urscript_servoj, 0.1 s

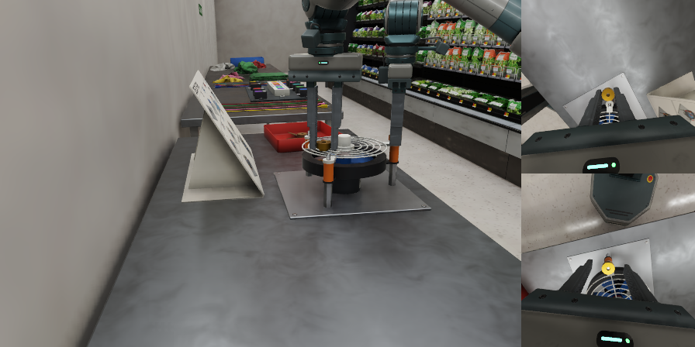R joints 127 20 -117 122 -64 64 87, 457 -56 947, 0 0 -100, 0 100 0, 74. L joints 124 31 -119 102 -63 76 151, 591 162 981, 0 0 -100, 100 1 0, 29. Torso joints 592. Camera 469 959 1189, 29 -90 -32, -96 -29 -3
servoj([2.2170, 0.3575, -2.0353, 2.1265, -1.1232, 1.1170, 1.5150]) # right
rq_move(107) # right
servoj([2.1680, 0.5345, -2.0747, 1.7772, -1.1050, 1.3225, 2.6321]) # left
rq_move(198) # left
set_torso([0.592])

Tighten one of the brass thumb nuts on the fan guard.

servoj([2.1372, 0.3897, -1.9387, 2.1260, -1.1768, 1.2084, 0.9061]) # right
rq_move(217) # left
